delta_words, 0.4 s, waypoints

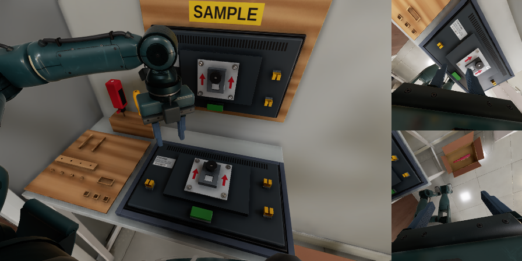R 409 218 35, 0 100 0, 91 0 -41, 110. L -62 312 331, 0 100 0, 92 0 40, 45. Base. Head 24 41. Camera 535, 0 66 75, 100 0 0

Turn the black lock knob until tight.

R right 0 tipaway 0 L left 10 up 2 near 2 ccw 2 B500500500
